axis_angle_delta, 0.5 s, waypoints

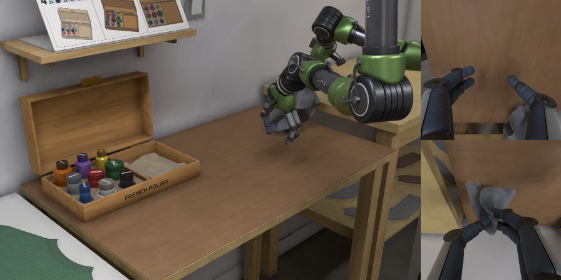R 515 -150 1023, 37 6 -93, -22 98 -2, 0, tips 0 -5 141, 12 8 144, -12 7 144. L 401 105 932, 7 -9 -99, 99 10 6, 57, tips 0 38 146, 12 -36 146, -12 -37 147. Base. Camera -577 1216 1527, 70 -60 -39, -65 -76 1

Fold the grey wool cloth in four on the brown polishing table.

right position: -8.6 2.7 6.2; rotation: 0.24 -0.95 -0.19 11.2; thumb: 0.0 1.9 -1.1; index: 0.0 -1.7 -0.8; middle: 0.0 -1.6 -0.8
left position: 0.0 0.0 0.0; gripper: 5.8; thumb: 0.0 0.0 0.0; index: 0.0 0.0 0.0; middle: 0.0 0.0 0.0
base: 0.0 0.0 0.0
